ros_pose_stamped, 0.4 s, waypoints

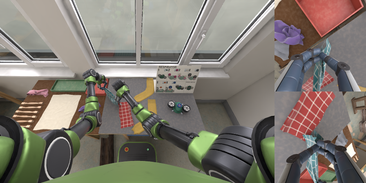R 506 172 901, -23 35 -91, -75 53 40, 0, tips 0 -11 144, 12 0 145, -12 -1 145. L 648 331 900, -4 8 -100, 74 -66 -9, 0, tips 0 5 145, 12 -7 146, -12 -5 147. Base. Head 0 57. Camera 105 2 1682, 54 0 -84, 0 -100 0
right_pose: {position: {x: 0.5057, y: 0.1725, z: 0.9014}, orientation: {x: 0.433, y: -0.875, z: -0.215, w: 0.025}}
right_gripper: {position: 0.0000}
right_thumb: {thumb_x: 0.0000, thumb_y: -0.0115, thumb_z: 0.1439}
right_index: {index_x: 0.0115, index_y: 0.0002, index_z: 0.1449}
right_middle: {middle_x: -0.0115, middle_y: -0.0012, middle_z: 0.1454}
left_pose: {position: {x: 0.6482, y: 0.3315, z: 0.8999}, orientation: {x: -0.912, y: -0.407, z: 0.003, w: 0.047}}
left_gripper: {position: 0.0000}
left_thumb: {thumb_x: 0.0000, thumb_y: 0.0054, thumb_z: 0.1450}
left_index: {index_x: 0.0115, index_y: -0.0074, index_z: 0.1464}
left_middle: {middle_x: -0.0115, middle_y: -0.0055, middle_z: 0.1465}
base: {forward: 0.0000, left: 0.0000, turn_left: 0.000}
head: {pan: 0.002, tilt: 0.999}

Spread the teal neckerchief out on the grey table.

right_pose: {position: {x: 0.4308, y: 0.2234, z: 0.9009}, orientation: {x: 0.312, y: -0.902, z: -0.295, w: 0.038}}
right_gripper: {position: 0.0004}
right_thumb: {thumb_x: 0.0000, thumb_y: 0.0063, thumb_z: 0.1350}
right_index: {index_x: 0.0115, index_y: -0.0123, index_z: 0.1382}
right_middle: {middle_x: -0.0115, middle_y: -0.0154, middle_z: 0.1374}
left_pose: {position: {x: 0.6116, y: 0.3385, z: 0.8998}, orientation: {x: -0.959, y: -0.277, z: 0.004, w: 0.067}}
left_thumb: {thumb_x: 0.0000, thumb_y: -0.0161, thumb_z: 0.1332}
left_index: {index_x: 0.0115, index_y: 0.0092, index_z: 0.1383}
left_middle: {middle_x: -0.0115, middle_y: 0.0106, middle_z: 0.1385}
base: {forward: 0.0000, left: -0.0001, turn_left: 0.000}
